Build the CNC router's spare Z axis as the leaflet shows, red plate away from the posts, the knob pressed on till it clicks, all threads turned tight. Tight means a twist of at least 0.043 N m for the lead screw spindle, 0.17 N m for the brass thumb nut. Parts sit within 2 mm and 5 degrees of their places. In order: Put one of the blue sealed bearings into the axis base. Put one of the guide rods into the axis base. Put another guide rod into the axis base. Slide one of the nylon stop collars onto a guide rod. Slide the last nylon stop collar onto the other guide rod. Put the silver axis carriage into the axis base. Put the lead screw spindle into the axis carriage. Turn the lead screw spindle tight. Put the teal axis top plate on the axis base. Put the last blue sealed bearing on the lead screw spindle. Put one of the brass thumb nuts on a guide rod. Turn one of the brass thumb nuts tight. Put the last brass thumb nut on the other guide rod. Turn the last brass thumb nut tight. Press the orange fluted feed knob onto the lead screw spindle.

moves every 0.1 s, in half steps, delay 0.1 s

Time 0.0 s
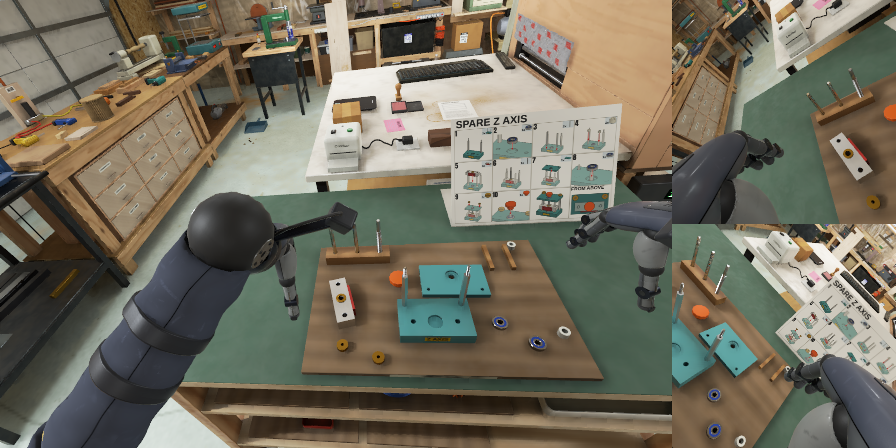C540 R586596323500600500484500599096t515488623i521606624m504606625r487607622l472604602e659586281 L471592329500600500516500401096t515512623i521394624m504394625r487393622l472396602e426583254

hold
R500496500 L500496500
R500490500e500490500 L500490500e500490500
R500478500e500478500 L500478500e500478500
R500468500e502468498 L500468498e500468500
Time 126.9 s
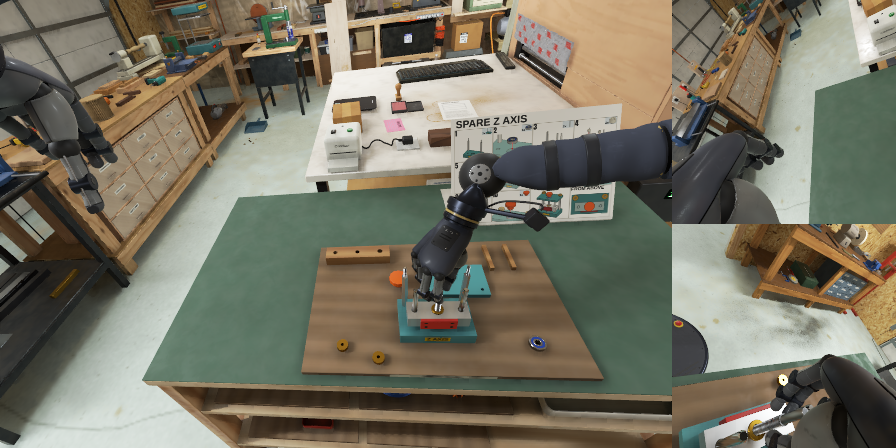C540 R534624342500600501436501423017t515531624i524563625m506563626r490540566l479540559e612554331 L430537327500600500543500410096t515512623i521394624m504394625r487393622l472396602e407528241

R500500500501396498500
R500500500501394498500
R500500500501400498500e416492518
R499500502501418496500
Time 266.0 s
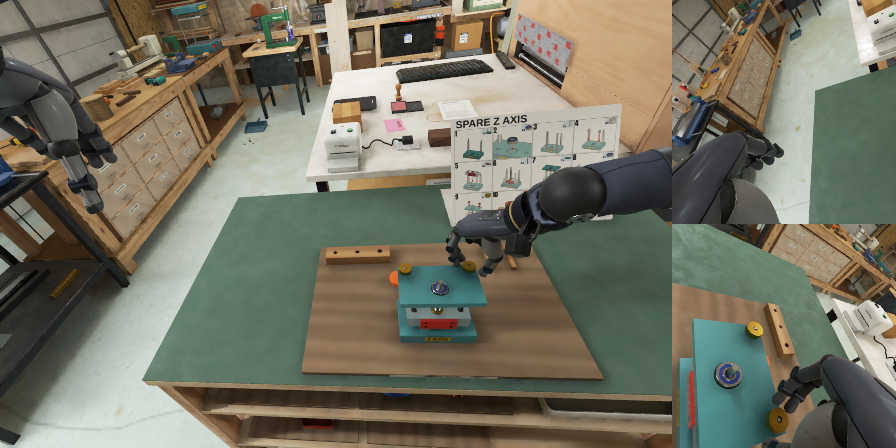C540 R550618350501600500422501562032t515523624i524570626m506570625r490540562l478539556e643544315 L430537326500600500543500410096t515512623i521394624m504394625r487393622l472396602e407527241

R501500503499442502500e492464518
R501498503499444502500r500500502l500500502
R499498502500442500500
R499500502500442500500l501500501
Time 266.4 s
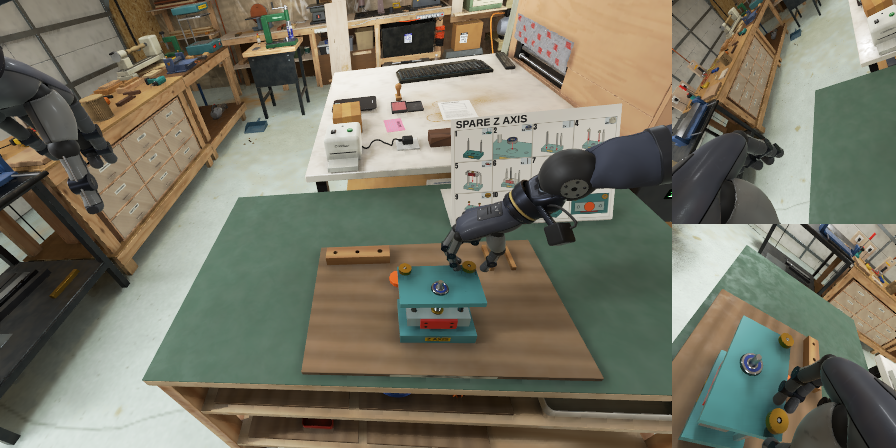C540 R550618351501600500403501524032t515523624i524570626m506570625r490540566l478539559e640539319 L429537326500600500543500410096t515512623i521394624m504394625r487393622l472396602e407528241

R500500500500440500500
R501500498500428500500
R498498499499412502500
R497500501497402501500e434516543
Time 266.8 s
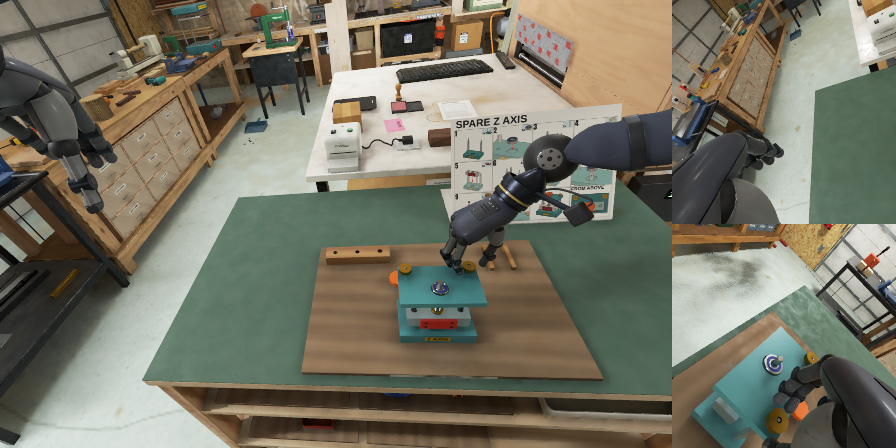C540 R550618351501600501403501474032t515523624i524570626m506570625r490541566l479539560e634542323 L430537326500600500543500410096t515512623i521394624m504394625r487393622l472396602e407528241

R497500501498396499500
R497500501500392500500
R498502499500390500500
R500502500501392498500e409504536
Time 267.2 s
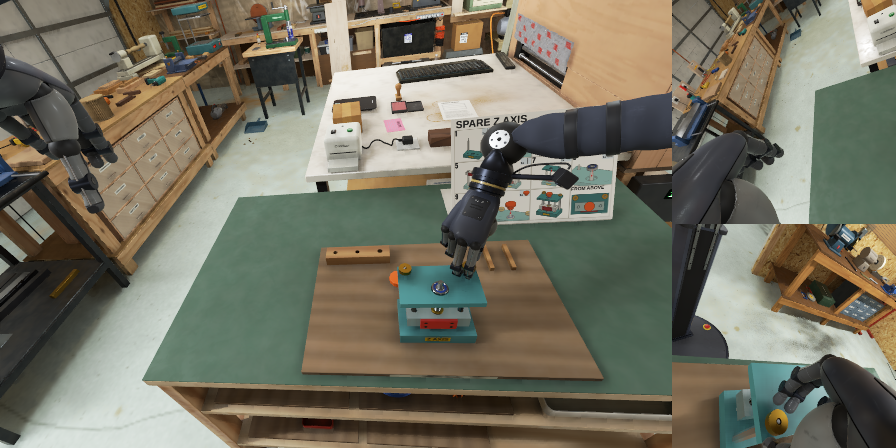C540 R550618351499600500450499414032t515523624i524570626m506570625r490541566l479539560e617545332 L429537327500600500543500410096t515512623i521394624m504394625r487393622l472396602e407527241

R500504500501392496500
R500504500501404498500
R500504500501424498500
R502502501501452498500e467492510
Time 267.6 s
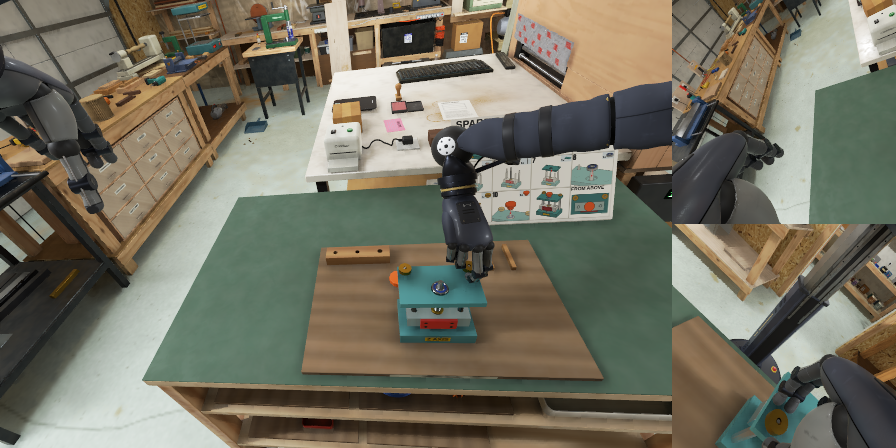C540 R550619351499600499521499402032t515523624i524570626m506570625r490541566l479539560e602546337 L429537326500600500543500410096t515512623i521394624m504394625r487393622l472396602e407527241

R502500501501478498500
hold
hold
Ri500498500m500499500
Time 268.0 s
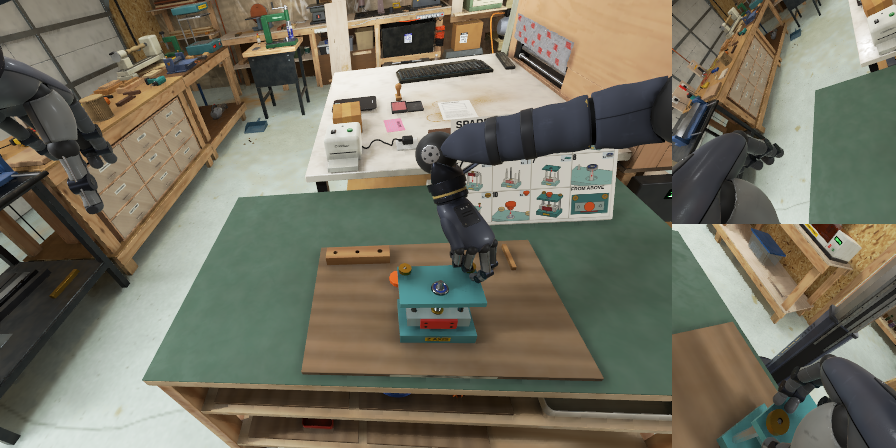C540 R550619351500600499536499407032t515523624i524570626m506570625r490541566l479539560e600544337 L429537326500600500543500410096t515512623i521394624m504394625r487393622l472396602e407527241

R500500500503500499500t500505500i500494500m500495500
Ri500494500
R502500501502502501500i500494500m500495500
Rt500504500i500494500m500495500
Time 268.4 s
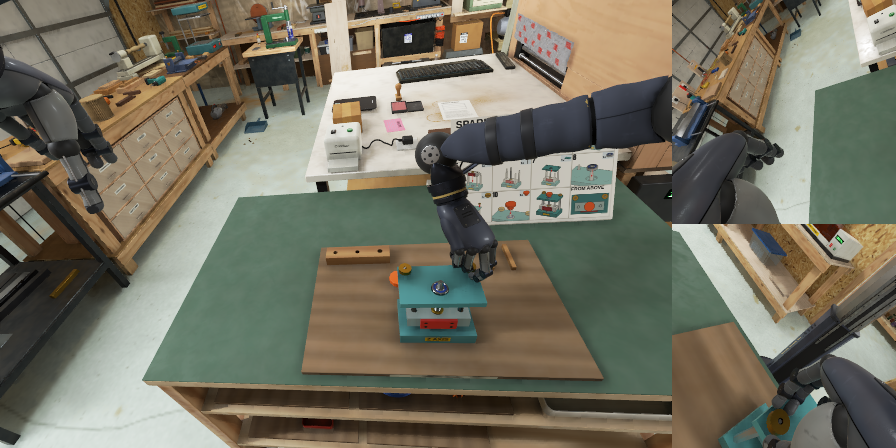C540 R550619351501600500536500407023t515527624i524565626m506566625r490541566l479539560e601544337 L429537326500600500543500410096t515512623i521394624m504394625r487393622l472396602e407527241

Rt500504500m500495500
R500500500500504500500t500499500i500497499m500499500
R499500502500522500500t500504499i499496499m500498499r500500499l500500499
R501500503500546500500t500509498i499495498m500496498r500500497l500500498
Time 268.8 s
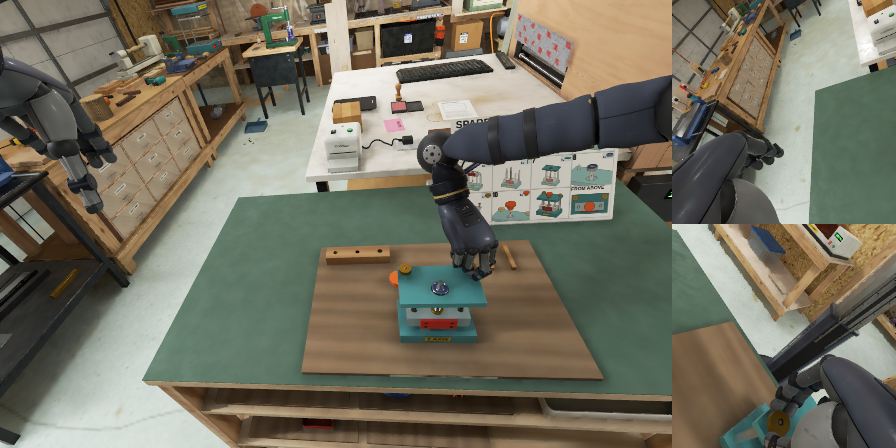C540 R550619351500600501532501405020t515528625i524562626m506564626r490541566l479539560e602545337 L429537326500600500543500410096t515512623i521394624m504394625r487393622l472396602e407527241

R501500503502572501500t501512497i499493498m500494497l501500497
R502500501502594501500t502510497r500500497e565498482
R500500500501608503500r500500497l501501497
R500500500501614503500
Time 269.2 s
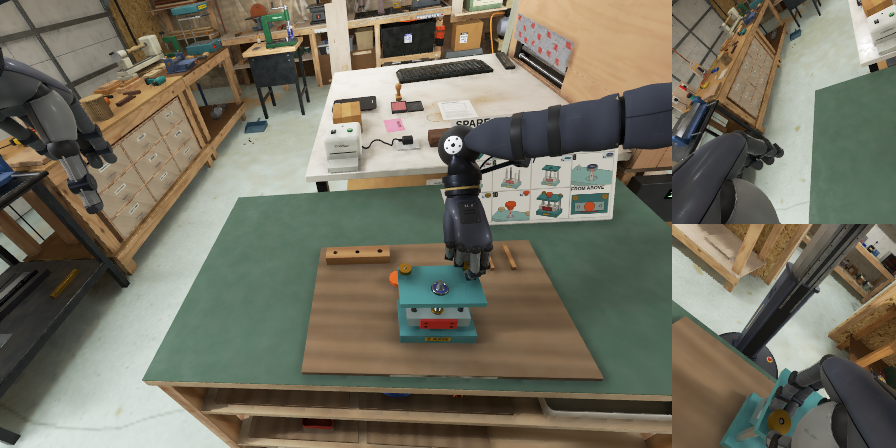C540 R550619351501600501475502403017t514531624i524562626m507564625r490540563l479539557e615545333 L429537326500600500543500410096t515512623i521394624m504394625r487393622l472396602e407528241

R502500501501616503500r500500497l500500498
R502500501501614503500r500500497l500500498e588482454
R502500501501604503500
R501500503501592503500r500501497l500501498
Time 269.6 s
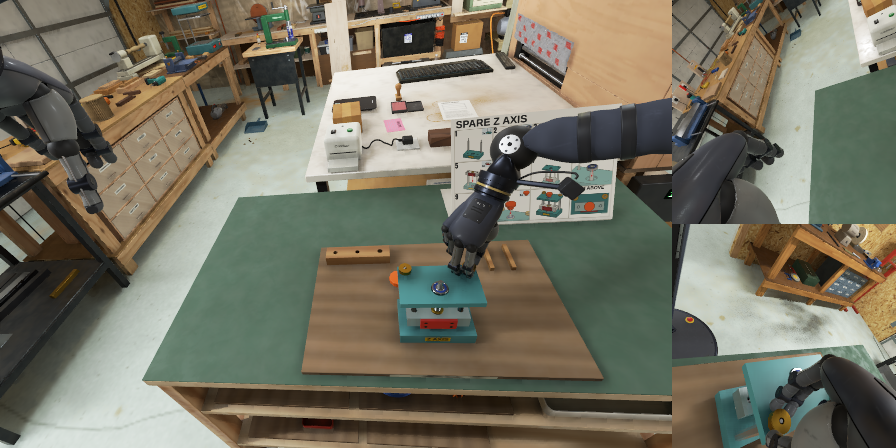C540 R550619351502600501411502454017t515531624i524562626m507564625r490540559l479540554e633542324 L429537326500600500543500410096t515512623i521394624m504394625r487393622l472396602e407527241

R503500503501582503500
R504500501501572503500
R502500501501564503500t502508498r500501499l500501499
R502500501502560501500
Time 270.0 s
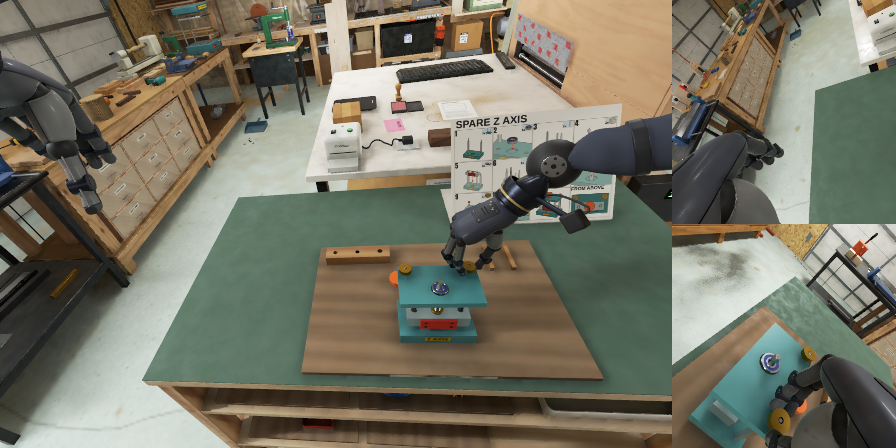C540 R550619351501600501401501510017t515531624i525562626m507564625r490541557l479541552e640539319 L429537326500600500543500410096t515512623i521394624m504394625r487393622l472396602e407527241

R502500501500560500500e517516481
R503500499500562500500i498492497r499501499e514534477
R503500499502566501500
R502500501502568501500
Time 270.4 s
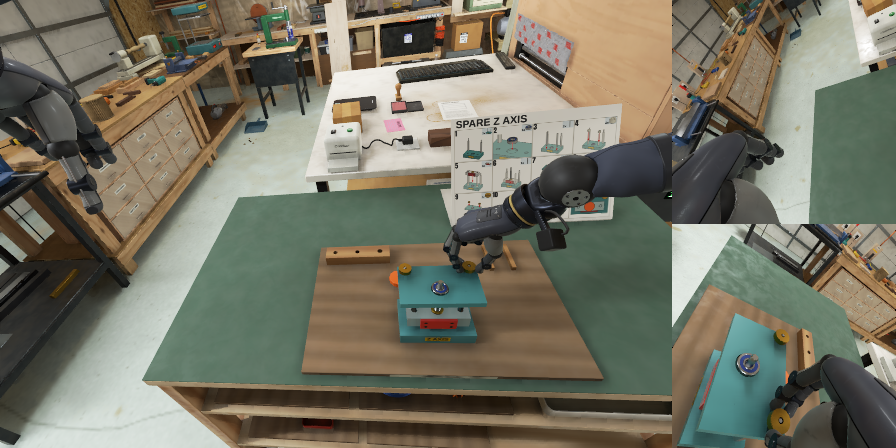C540 R550619351501600500415501553017t516531624i524562626m507564625r490542556l478542551e643544315 L429537326500600500543500410096t515512623i521394624m504394625r487393622l472396602e407528241

R502500501502578501500
R502500501500592500500
R502500501500602500500
R502500501502608501500e430566525
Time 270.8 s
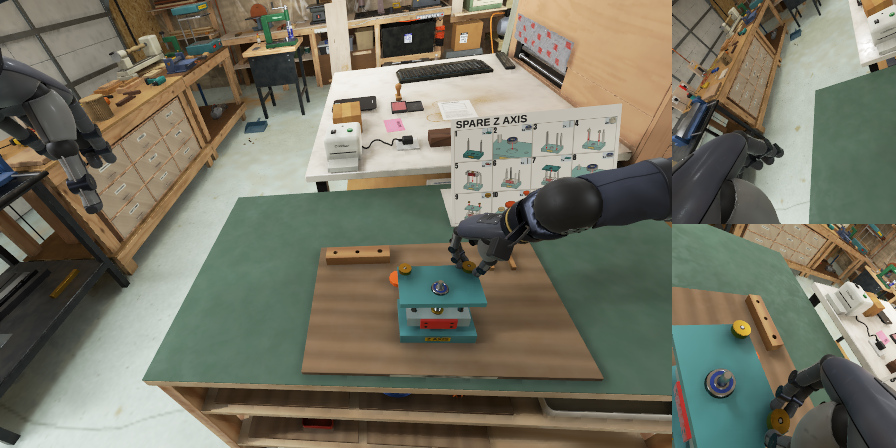C540 R550619351500600500462500592017t516530624i524562626m507563625r489543556l478542551e636555316 L429537326500600500543500410096t515512623i521394624m504394625r487393622l472396602e407528241

R500500500502600501500
R500498500501584498500
R503498499501556498500
R503498499501524498500
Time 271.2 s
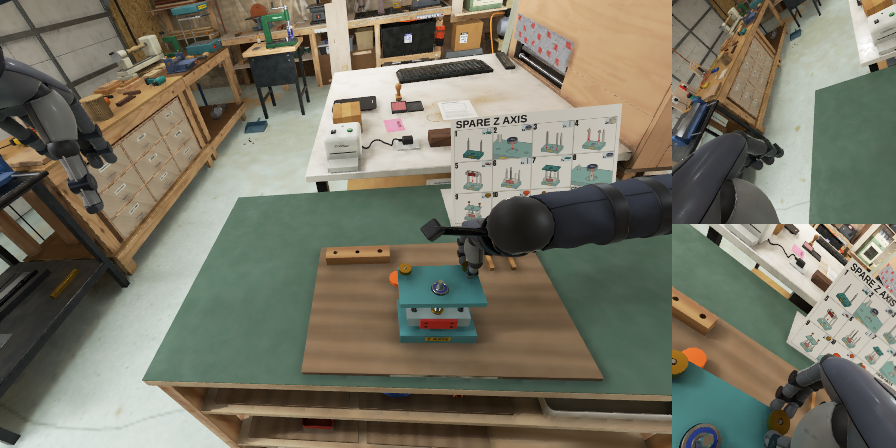C540 R550619351500600501528499596017t516530624i524561625m507563625r489543556l478542551e623566320 L429537327500600500543500410096t515512623i521394624m504394625r487393622l472396602e407528241

hold
hold
R503498499500488500500t501508498i499495499m500497499
R503498499500472500500t500503500i500498500m500499500
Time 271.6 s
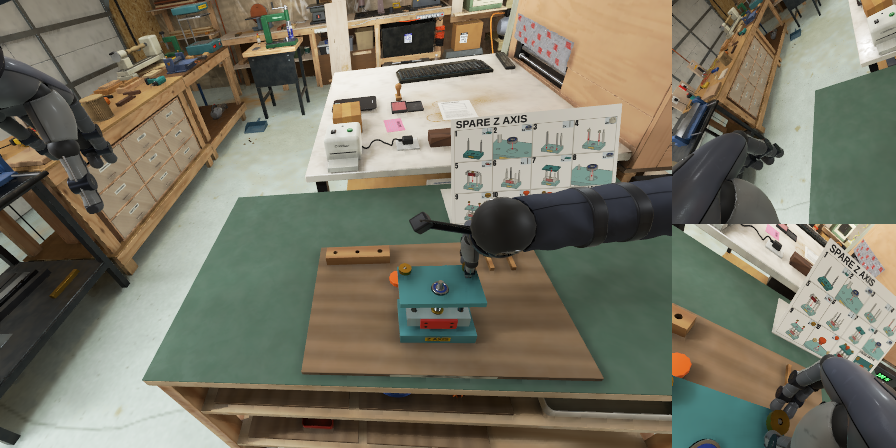C540 R550619351500600501533499594017t516529624i524561625m507563625r489543556l478542551e623566320 L429537327500600500543500410096t515512623i521394624m504394625r487393622l472396602e407528241

R503496499500450500500t500499500i500501500m500501500
R503496499498430499500t499498500i500502500m500502500e556448490
R503496499498410499500t499497500i500503500m500504500
R501496498500398500500t499496500i500504500m500505500
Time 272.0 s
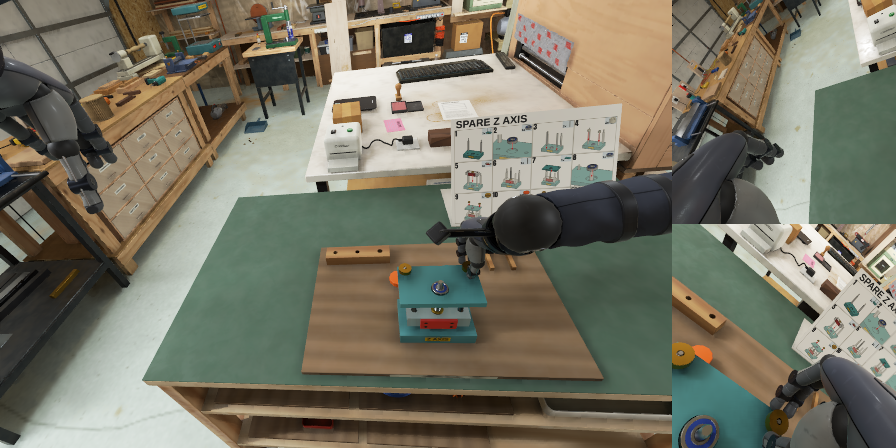C540 R550619351501600500492500600022t517527624i524564626m507564625r489543556l478542551e634556318 L429537326500600500543500410096t515512623i521394624m504394625r487393622l472396602e407527241

R501496498500398500500t499496500i500506500m500505500r500500503l500499502
R501498498500404500500t499498500r500499504l501498505e537440490
R500498500499416502500r500498507l500499504
R500498500499428502500m500501500r500499504
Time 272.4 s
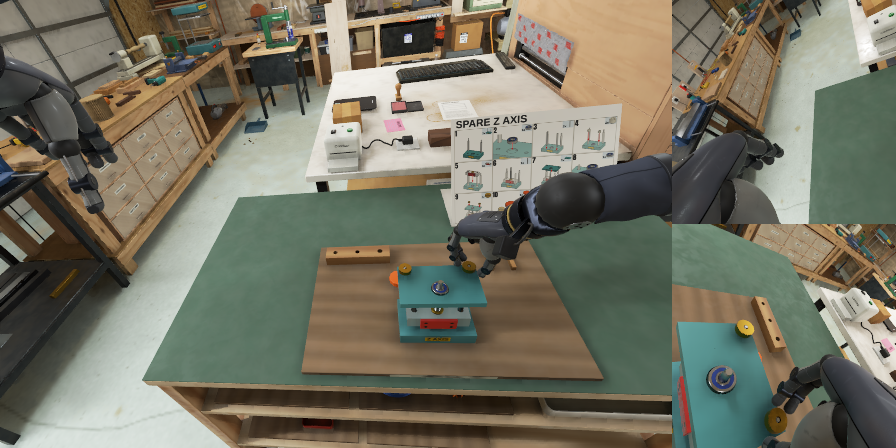C540 R550618351502600501428501570031t515524624i524570626m507570625r490542560l478540555e642545315 L430537326500600500543500410096t515512623i521394624m504394625r487393622l472396602e407527241

R500498500499434502500i499500499r500501503l500500502
R499498502499438502500r500500502
R501498503499440502500
R501500503500438500500r500500502l500500502
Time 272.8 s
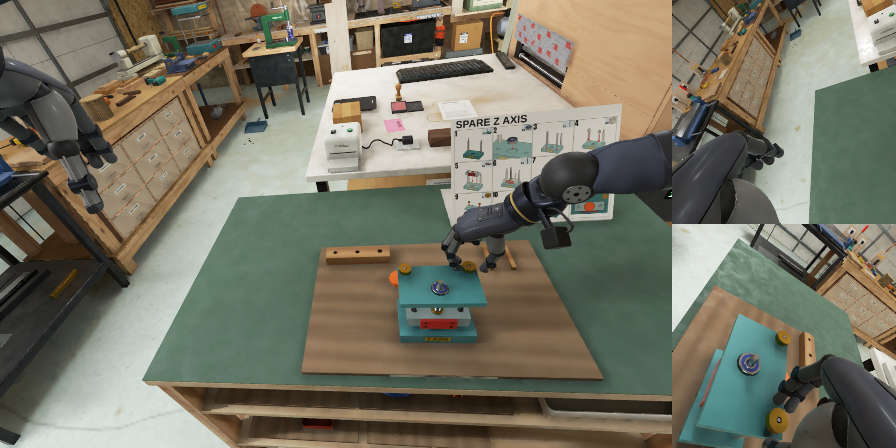C540 R550618351501600501404501529031t515524624i523570625m507570625r490541564l478540557e641541317 L429537326500600500543500410096t515512623i521394624m504394625r487393622l472396602e407527241

R499500502500438500500r500500502
R498498499498430499500l501500501
R499498497498414499500r500499501l501500501
R498500499500402500500l501499501e440518541
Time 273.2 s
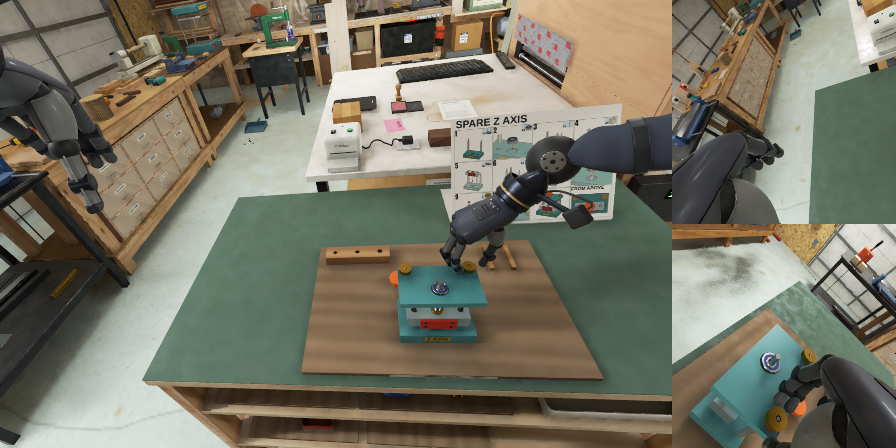C540 R550618351501600501402501479031t515524624i523570625m507570625r490541566l478540559e635544322 L430537326500600500543500410096t515512623i521394624m504394625r487393622l472396602e407527241

R497500501500396500500
R497500501498394499500
R498502499499392497500
R500502500501392498500e410506539
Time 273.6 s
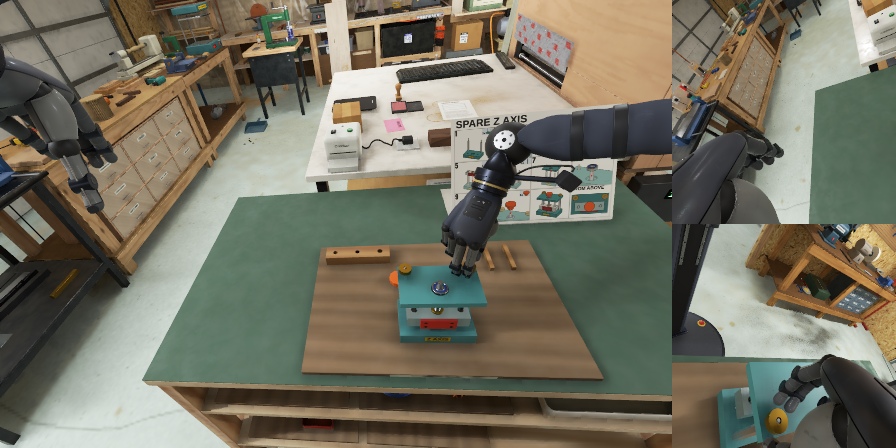C540 R550618351499600501445500416031t515524624i523570625m507570625r490540566l479539560e619547331 L430537327500600500543500410096t515512623i521394624m504394625r487393622l472396602e407527241

R500504500501392496500e411490537
R500504500501400496500
R500502500501418496500
R502502501501444498500e463494510
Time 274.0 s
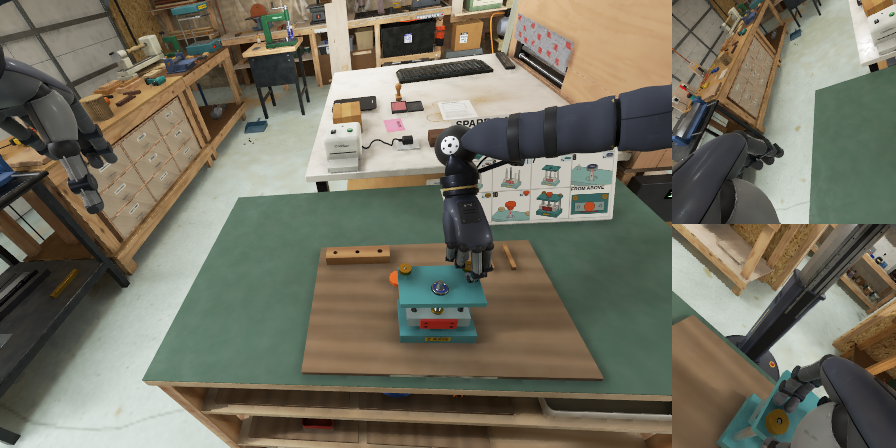C540 R550619351499600500517501402031t515524624i523570625m507570625r490540566l479539560e603546336 L429537326500600500543500410096t515512623i521394624m504394625r487393622l472396602e407528241

R501502503501474498500
hold
hold
hold
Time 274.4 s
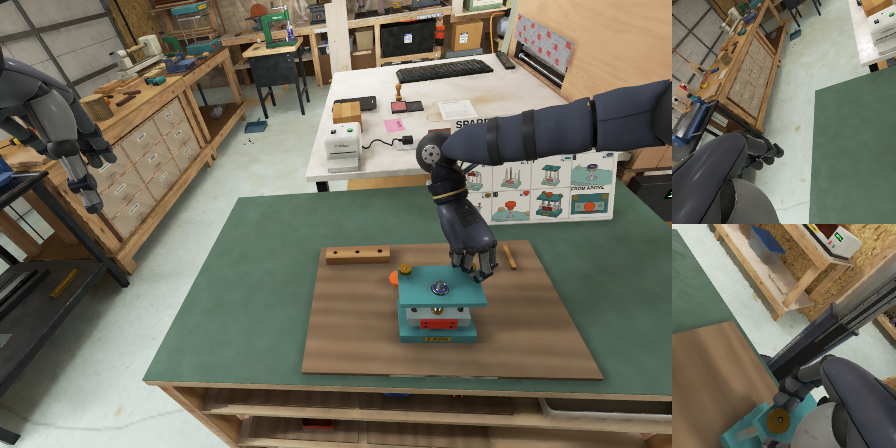C540 R550619351500600501535501406031t515524624i523570625m507570625r490540566l479539560e601546337 L430537326500600500543500410096t515512623i521394624m504394625r487393622l472396602e407527241

R501500498t500505500i500497500m500495500
R501498496
Rt500505500i500497500m500495500
Rt500504500i500497500m500495500
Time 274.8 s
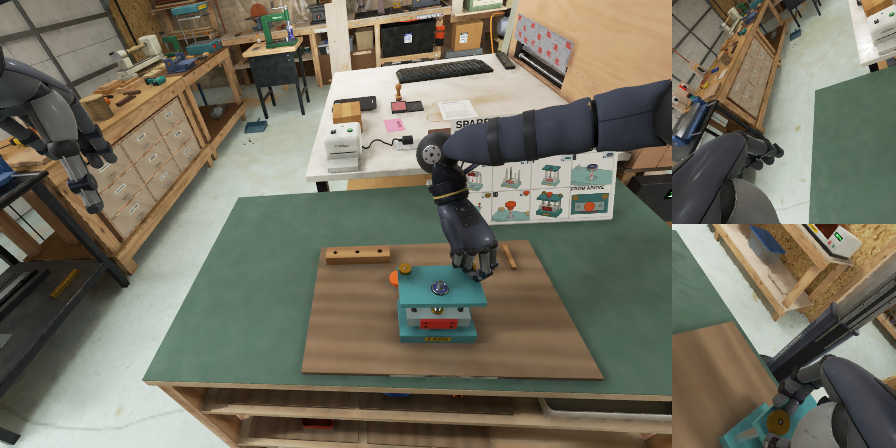C540 R550619351500600501534501406024t515528624i523567625m507566625r490540566l479539560e601545337 L429537326500600500543500410096t515512623i521394624m504394625r487393622l472396602e407527241

R502500501t500499500i500497500m500495500
R502500501498504499500t500499500i500497501m499500500
R500500500498522499500i500497501m500501500
R500500500500546500500i500496500
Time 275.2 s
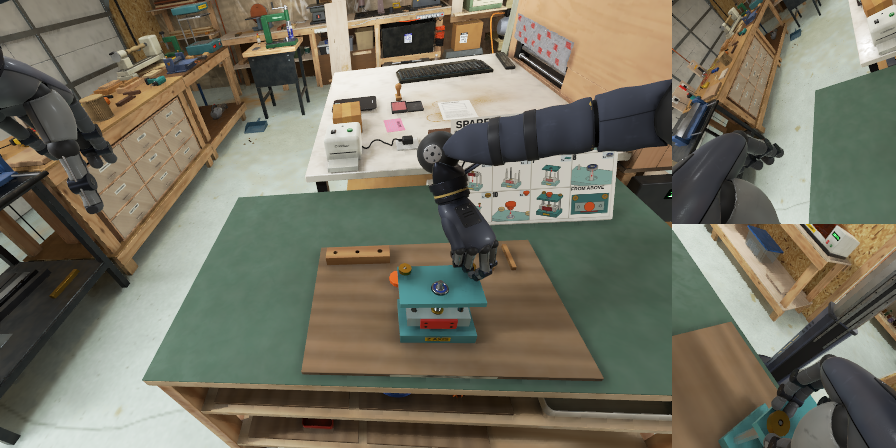C540 R550619351501600500528500404022t515527625i523564626m506564625r490540566l479539560e602546337 L429537326500600500543500410096t515512623i521394624m504394625r487393622l472396602e407527241

R502500501502574501500i500494500
R502500501501594503500t500503499i500498499m500499499e568498481
R503500499501606503500t500507499i499496499m500496499r500500498l500500499
R500500500501612503500t501510498i499496498m499494498r500500497l501500497
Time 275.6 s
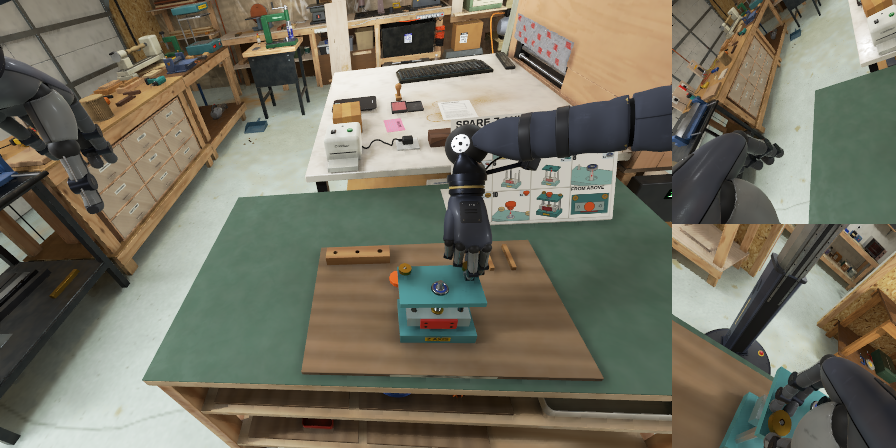C540 R551619351501600501464501407019t515529624i524561626m507565625r490540566l479539559e616546332 L430537326500600500543500410096t515512623i521394624m504394625r487393622l472396602e407528241

R499500502499614502500t501510497i499495498e593488456
R499500502499614502500t501510497i499495498m500493497r500500497l501501497
R499500502502602501500i499494498r500500497l501500497
R501498503502590501500t500508498
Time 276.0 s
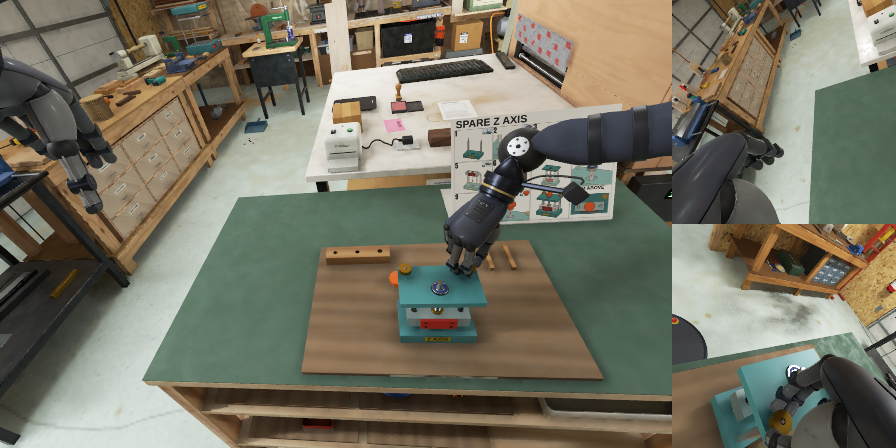C540 R550619350501600500407501463017t516531624i524561625m507565625r490540562l479540556e633543323 L429537326500600500543500410096t515512623i521394624m504394625r487393622l472396602e407528241

R501500503502582501500r500500497l500500498
R501500503502572501500l500500498
R503500503502564501500
R503500503502560501500m499493498r500501497l500501498
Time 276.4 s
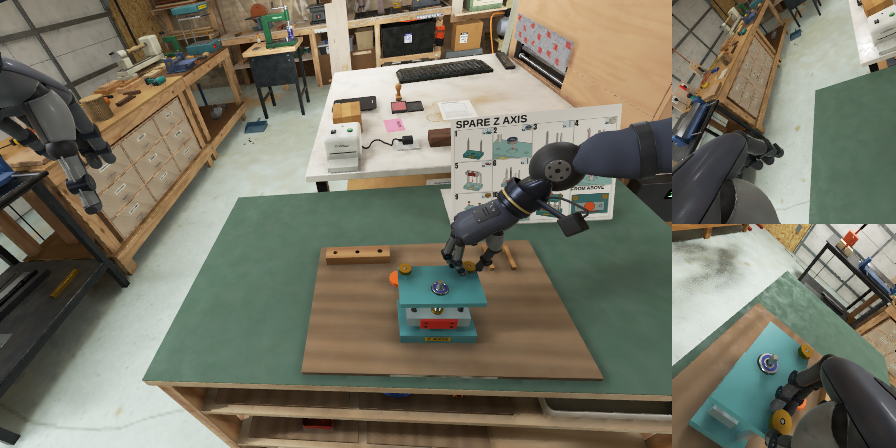C540 R550619350501600499401501517017t516531624i524561625m507565625r490540559l479539553e640540318 L429537326500600500543500410096t515512623i521394624m504394625r487393622l472396602e407528241

R503500503502560501500e515512482
R504500501503562499500
R504500501503564499500
R503500503503564499500t499508498r500501499l500501499
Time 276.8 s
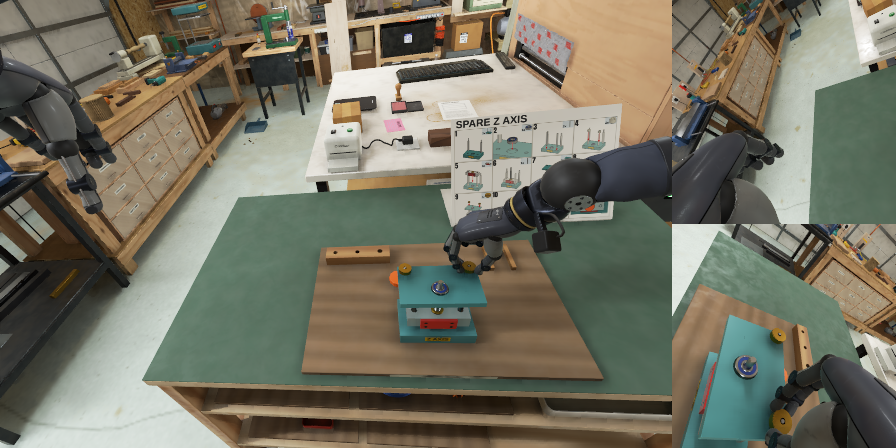C540 R550619350500600499419500559017t516531624i524561625m506565626r490541557l479540552e642543315 L429537326500600500543500410096t515512623i521394624m504394625r487393622l472396602e407527241

R503500503503574499500
R505500504503590499500
R506500502501602498500r500502499l500501500
R506500502501608498500e431562527
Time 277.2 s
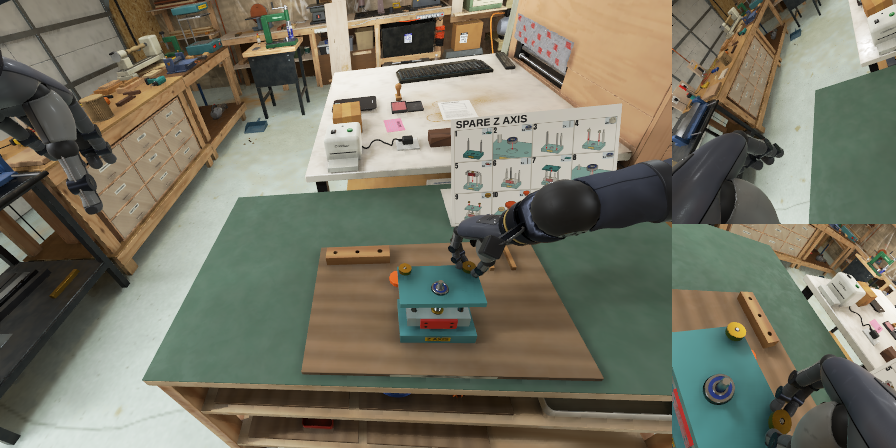C540 R549619350499600499470500595017t516531624i524561625m506565626r490542556l478542551e637553317 L429537326500600500543500410096t515512623i521394624m504394625r487393622l472396602e407527241

R506500502501602496500
R506500500501586496500
R505500498501560498500
R505500498501528498500
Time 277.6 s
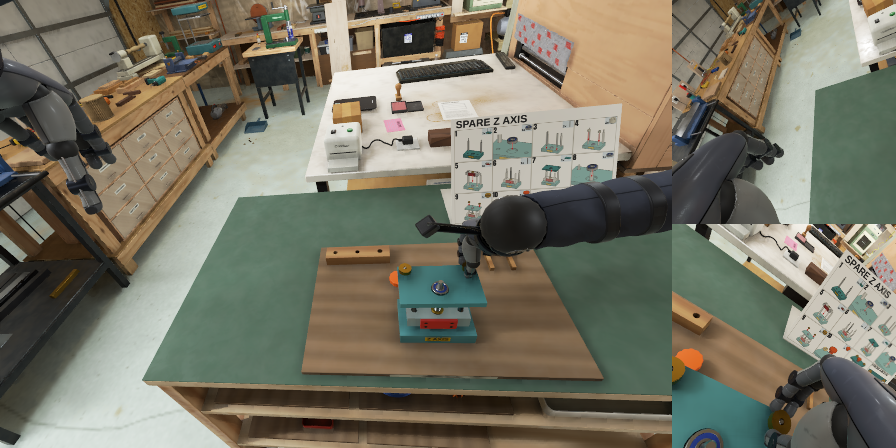C540 R549619351499600500532500595017t516531624i524561625m506564626r490543556l478542551e623564321 L429537327500600500543500410096t515512623i521394624m504394625r487393622l472396602e407527241

hold
hold
hold
R503500499500500500500
hold
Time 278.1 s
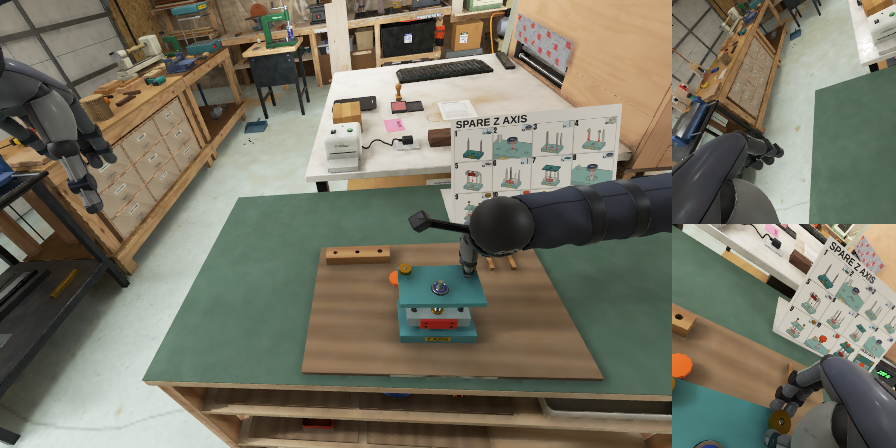C540 R549619351499600500535500594017t516531624i524561625m506564626r490543556l478542551e622565321 L429537327500600500543500410096t515512623i521394624m504394625r487393622l472396602e407527241

hold
hold
R503500499500500500500
Rt498509497
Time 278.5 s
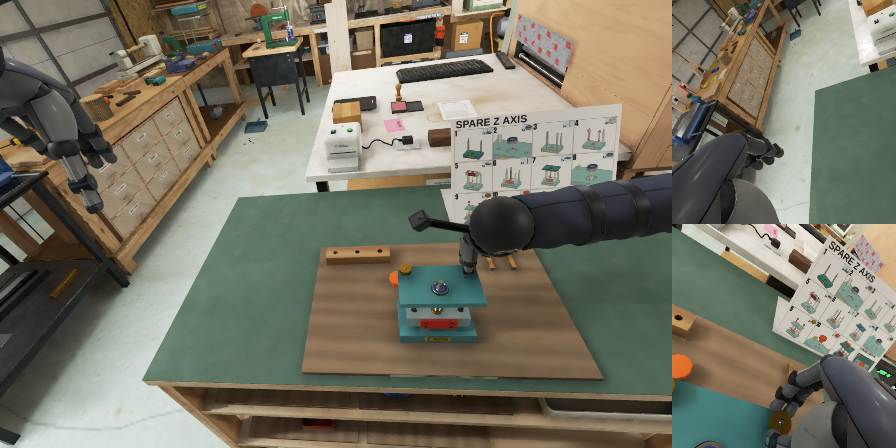C540 R549619351499600501536500593017t516531624i524560625m506564626r490543556l478542551e622565321 L429537327500600500543500410096t515512623i521394624m504394625r487393622l472396602e407528241

hold
hold
R505498498499484496500t499507498i499497499m500495498
R508498496499468496500t500503500i500499500m500498500
R508496496499448497500t500499500i500501500m500501500
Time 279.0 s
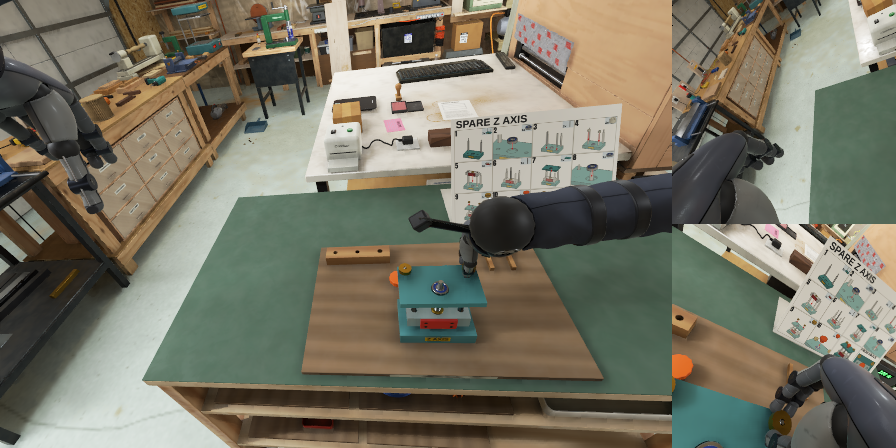C540 R549619351500600500529500596017t516530624i524561625m506564625r490543556l478542551e624564320 L429537327500600500543500410096t515512623i521394624m504394625r487393622l472396602e407528241

R505496498500428500500t499498500i500502500m500503500
R505496498500408500500t498497500i500503500m500504500
R503494499500396500500t499496500i500503500m500505500e571428478
R501496498499398502500t499496500i499506499m500504500r500498504l501498503
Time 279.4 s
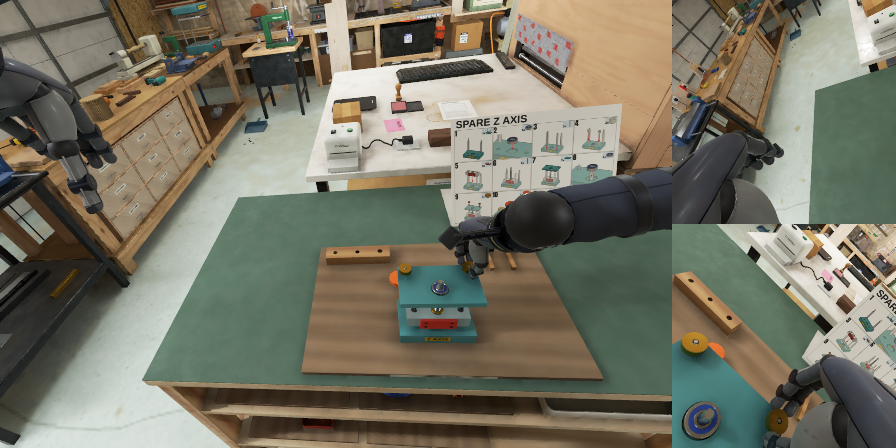C540 R551619351501600500474500597024t516527624i525566626m506567626r490543556l478542551e637552317 L430537326500600500543500410096t515512623i521394624m504394625r487393622l472396602e407527241

R499498497499402502500i499506499l500499503e537438490
R498498499499414502500r500498507l500499504
R497496501501428503500i500501500r500500504l500499502
R500498500501434503500r500500504l501498504e498464512
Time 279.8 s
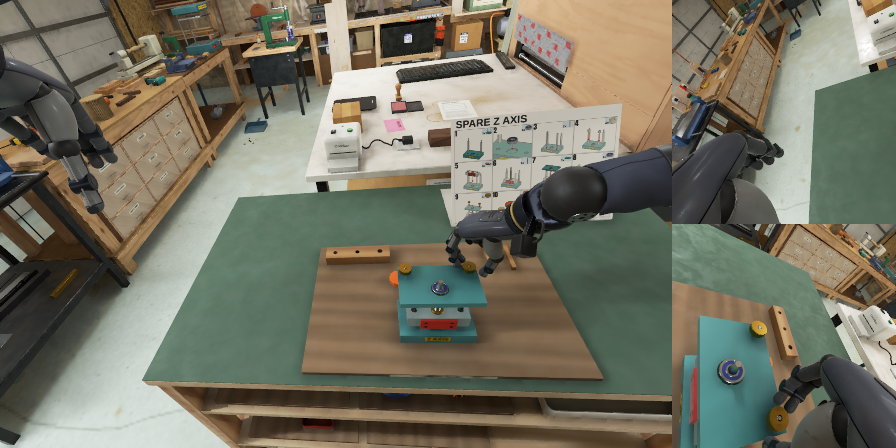C540 R550618350501600500420501560032t515524624i524572625m506570626r490541562l478541555e643542316 L429537326500600500543500410096t515512623i521394624m504394625r487393622l472396602e407528241

R501498503499438502500
R501496504500442500500r500500502l501499503
R499500502500442500500r500500502
R497500501499442502500l500500502
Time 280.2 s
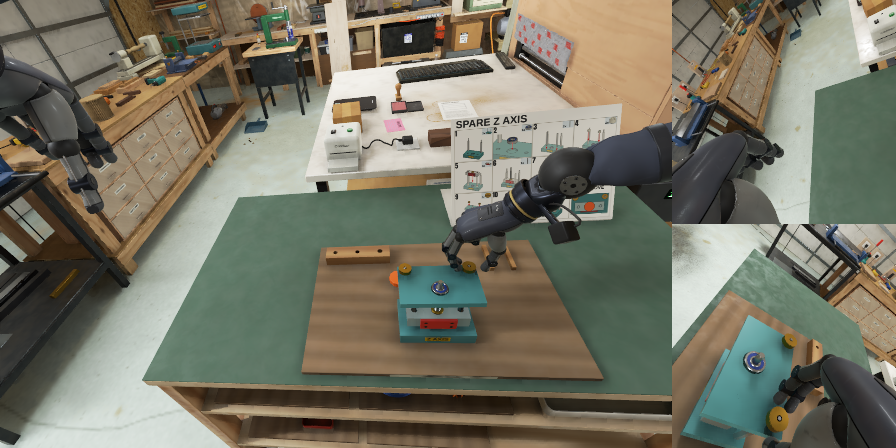C540 R551618351501600500402501519032t515524624i524571625m506570626r490541565l479539558e640538319 L430537326500600500543500410096t515512623i521394624m504394625r487393622l472396602e407528241

R498498499499438502500r500499501
R498498499500424500500e463512527
R500500500500410500500
R497500501500400500500
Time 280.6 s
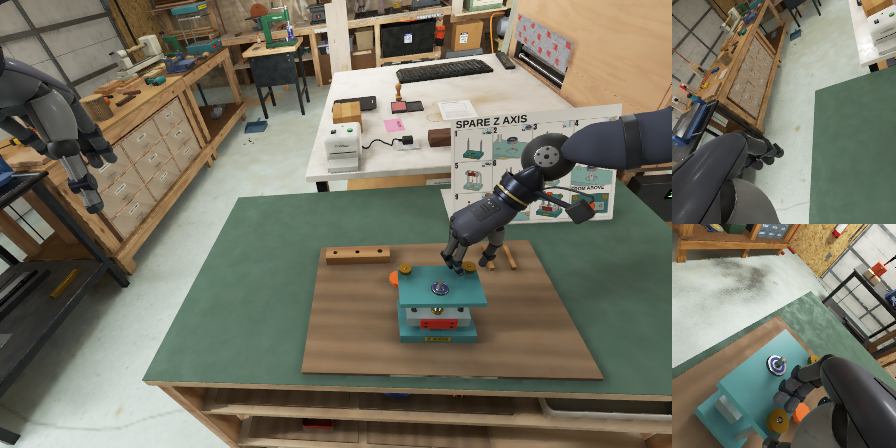C540 R551618351501600500405501468032t515524624i524571625m506570626r490540566l479539560e633541324 L430537326500600500543500410096t515512623i521394624m504394625r487393622l472396602e407528241

R497500501500394500500e421516545
R497500501498392499500
R500502500499392497500
R500504500501390498500e411506533
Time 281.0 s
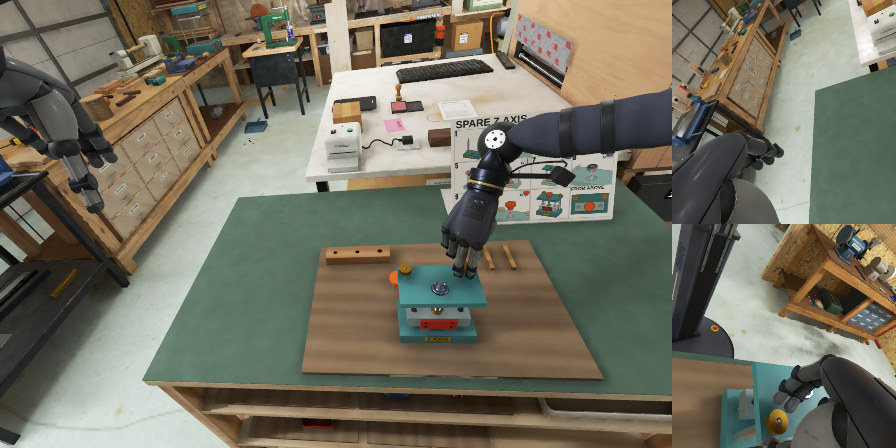C540 R550618351499600500456499410032t515524624i524571625m506570626r490540566l479539560e615545333 L429537327500600500543500410096t515512623i521394624m504394625r487393622l472396602e407528241

R500504500501392498500
R500502500501410498500e434494520
R499502502503430499500
R501502503503460499500
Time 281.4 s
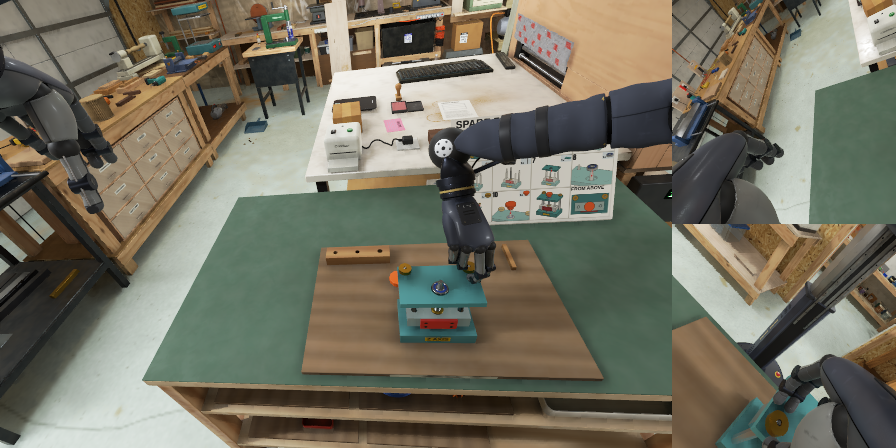C540 R550619351499600499525500403032t515524624i524571625m506570626r490540566l479539560e602544337 L429537326500600500543500410096t515512623i521394624m504394625r487393622l472396602e407527241

R502502501501486498500
R503500499501498498500
hold
R500500500
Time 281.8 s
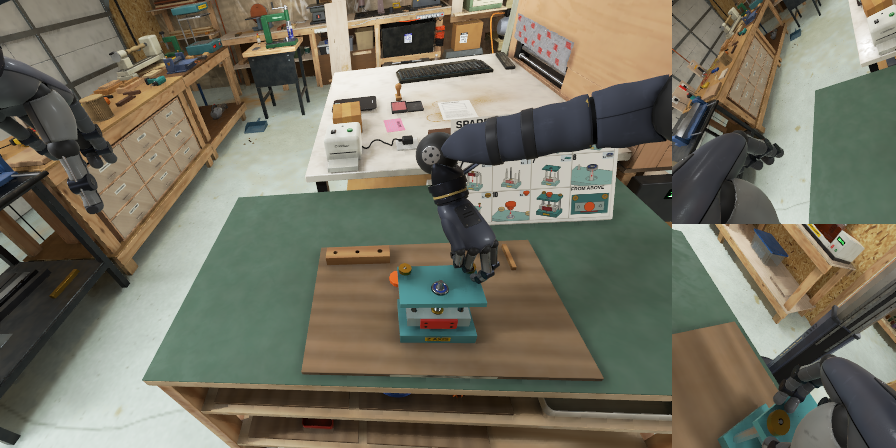C540 R550619351500600500537500407032t515524624i524571625m506570626r490540566l479539560e600544337 L430537326500600500543500410096t515512623i521394624m504394625r487393622l472396602e407527241

Rt500503500i500498500m500496499
Rt500505500i500496500m500494499
R499500502m500495500
Rt500504500i500496500m500496500
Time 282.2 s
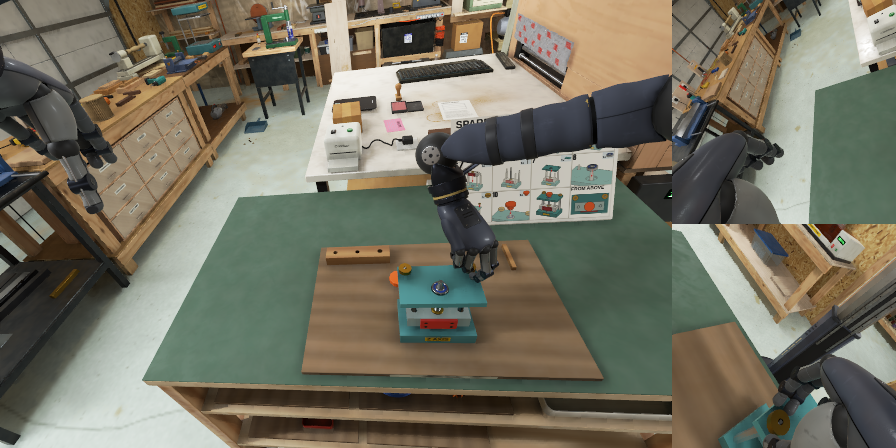C540 R550619351500600500537500407024t515528624i524567625m506565625r490540566l479539560e600544337 L429537326500600500543500410096t515512623i521394624m504394625r487393622l472396602e407527241

Rt500504500i500496500m500496500
Rm500501500
R500500500500502500500t500499500i500496500m500501500
R500500500500520500500
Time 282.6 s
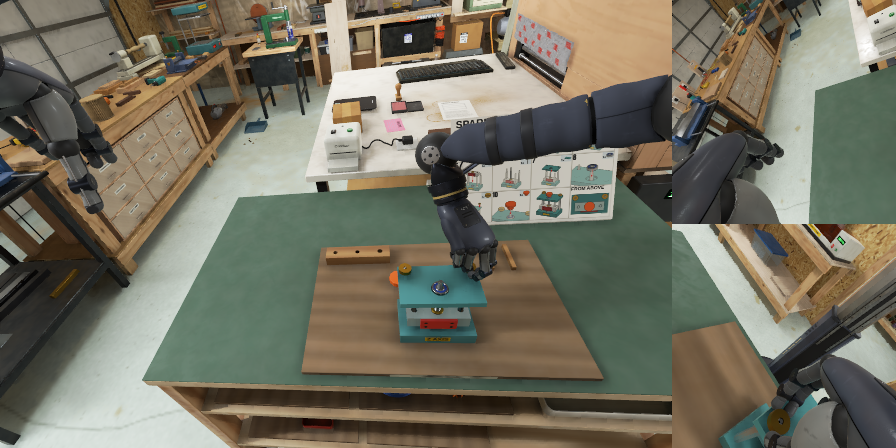C540 R550619351500600500536500407021t515529625i524564625m506566626r490540566l479539560e600544337 L429537326500600500543500410096t515512623i521394624m504394625r487393622l472396602e407527241

R500500500500544500500t500504499i499500500m500498499
R502500501500572500500t500509498i499498499m500496499r500500498l500501498e544500490
R500500500500592500500t500507499i499499499r500500497l501500497
R503500499502604501500t501506499i500497499l501500497
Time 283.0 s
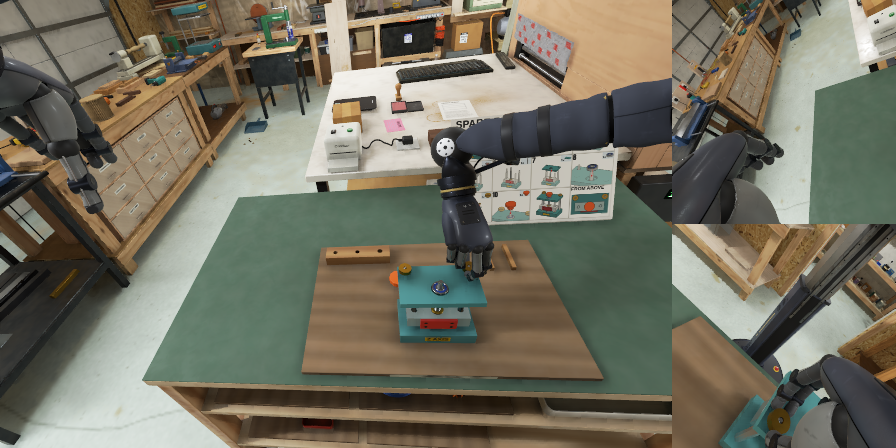C540 R550619351501600500488500401019t514531624i523564625m506565625r491540564l479539558e609545335 L429537327500600500543500410096t515512623i521394624m504394625r487393622l472396602e407527241

R503500499501612503500t502506498m500496498r500500497l501500497e592496466
R501500498501616503500t502508498i499496499m500495498r500500497
R501500498499614502500t502509498l500500498
R501500498499604502500t501510498i499495499r500500497l500500498
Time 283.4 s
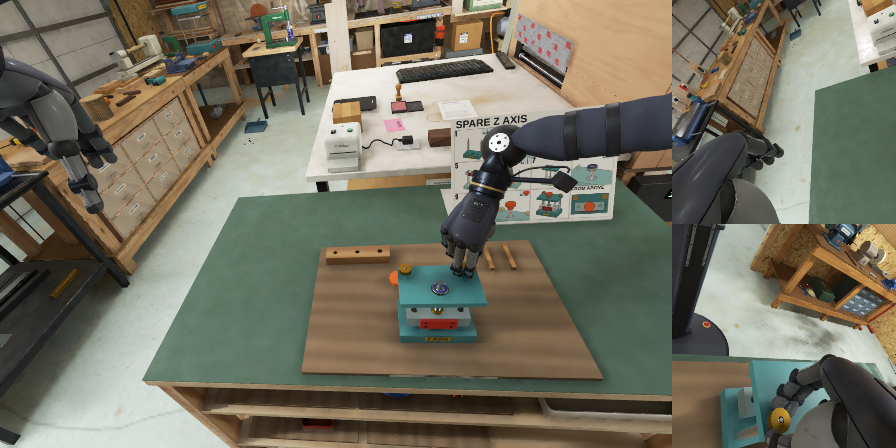C540 R550619351501600500418501443018t515531624i523564625m507565625r491540561l479539555e628543327 L430537326500600500543500410096t515512623i521394624m504394625r487393622l472396602e407527241

R500500500502594501500t501510497m499494498l500501498e561474464
R500500500502584501500r499500497l500501498
R500500500501570503500t502509497r499501498l500501498
R500500500501560503500t501508498m500496499
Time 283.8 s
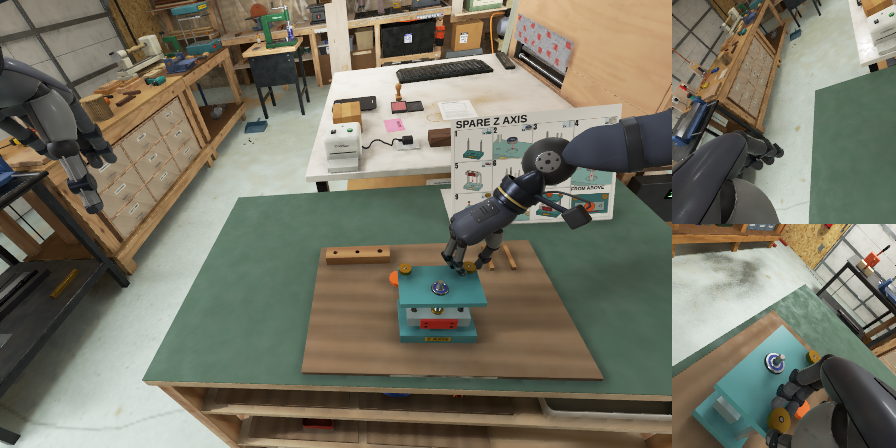C540 R550619351501600500400501502017t515531624i524564625m506564625r490540558l479540552e638539320 L429537326500600500543500410096t515512623i521394624m504394625r487393622l472396602e407528241

R500500500500558500500t501506498i499496499l500501499
R500500500500558500500r500502499e514510484
R500500500500560500500e513528479
R500500500500562500500t501507498m500497499e510542478
